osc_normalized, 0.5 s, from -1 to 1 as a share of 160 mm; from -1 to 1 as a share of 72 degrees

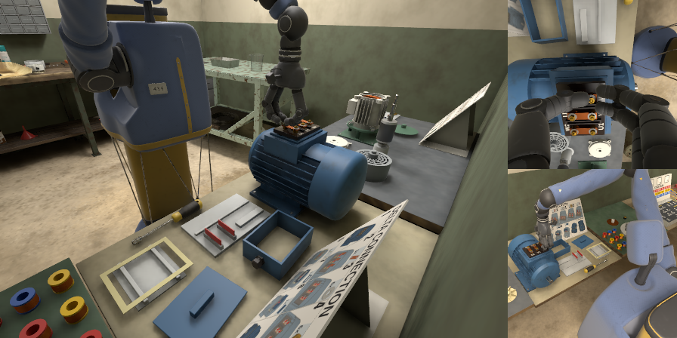R 659 130 268, -1 0 -100, -100 -2 1, 9, tips 0 -16 159, 15 15 160, -15 16 160. Camera 1155 -418 534, -65 57 -51, 65 76 2

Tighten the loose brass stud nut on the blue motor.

[0.041, 0.019, -0.001, 0.001, -0.001, 0.764, 0.89, 0.000, 0.000, 0.000, 0.000, 0.000, 0.000, 0.000, 0.000, 0.000]
